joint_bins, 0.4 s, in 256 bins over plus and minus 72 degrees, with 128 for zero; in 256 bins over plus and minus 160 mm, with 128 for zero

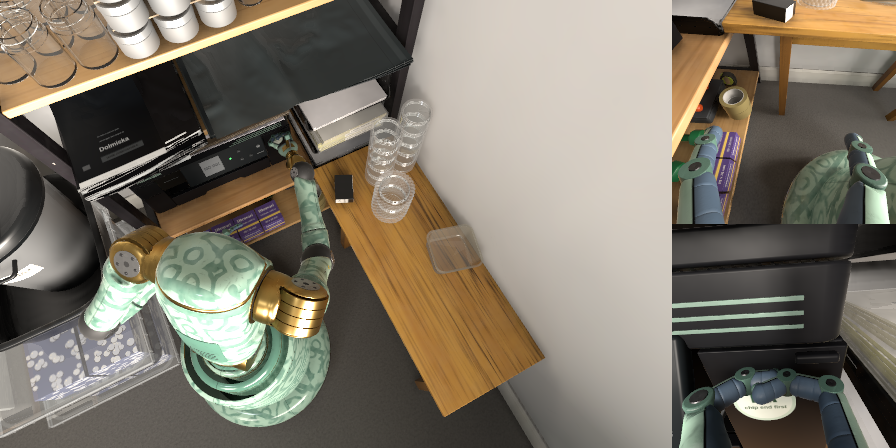R joints 49 -3 -30 73 57 -22 46, 597 104 161, 69 72 -10, 72 -69 0, 0, tips 0 -7 79, 0 -11 68. L joints -28 28 -7 144 36 -41 61, 273 87 82, 58 -58 -58, -71 -71 0, 83, tips 0 50 96, 0 -49 97. Torso joints 45. Camera 17 -274 1131, 34 12 -93, 32 -95 0

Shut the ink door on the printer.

116 133 134 150 114 116 139 255 128 85 137 128 167 143 128 128 128 128 128 128 128 255 128 128 128 128 128 128 128
